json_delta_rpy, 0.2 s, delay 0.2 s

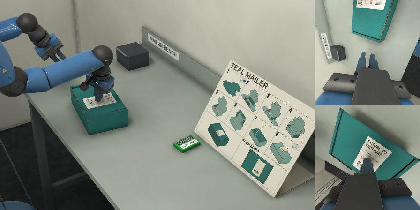R 511 -21 96, -3 34 -94, 70 -66 -26, 0. L 417 150 169, 53 4 -85, -85 -7 -53, 14. Base. Camera 201 -1545 1055, 28 79 -54, 94 -33 1

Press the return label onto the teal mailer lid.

{"right": {"position": {"x": -6.9, "y": -0.6, "z": -7.2}, "grip": 0.02}, "left": {"position": {"x": 0.2, "y": -0.4, "z": 0.2}}}
